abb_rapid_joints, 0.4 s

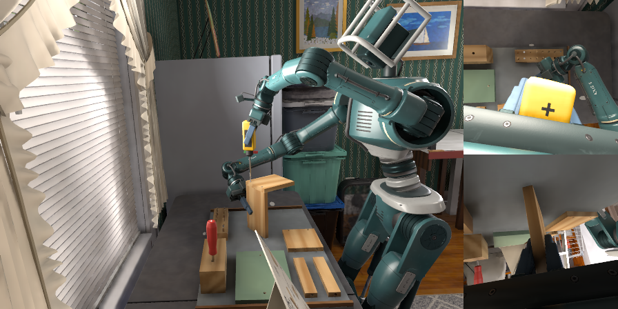R joints 52 19 -57 42 -75 91 -109, 484 -93 835, -41 70 -59, -86 -51 0, 15. L joints 118 -1 -108 83 99 -67 68, 491 -99 1113, 38 -10 -92, -26 -97 0, 42. Torso joints 444. Base. Camera 555 1122 1351, 0 -97 -23, -100 1 -4
T_ROB_R: MoveAbsJ [51.9,18.7,-57.0,42.4,-75.1,91.2,-109.2], vmax, fine, tool0;
T_ROB_R: g_MoveTo 14.6;
T_ROB_L: MoveAbsJ [117.9,-1.0,-107.6,83.0,98.9,-67.4,67.7], vmax, fine, tool0;
T_ROB_L: g_MoveTo 41.8;
Set_torso [444.4];
Set_base [0.0,0.0,0.0];

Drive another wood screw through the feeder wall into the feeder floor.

T_ROB_R: MoveAbsJ [52.1,18.3,-57.0,41.6,-75.1,91.4,-109.5], vmax, fine, tool0;
T_ROB_R: g_MoveTo 0.0;
T_ROB_L: MoveAbsJ [116.7,-1.3,-108.4,83.4,97.8,-66.4,68.5], vmax, fine, tool0;
T_ROB_L: g_MoveTo 32.1;
Set_base [-0.2,-0.1,0.0];
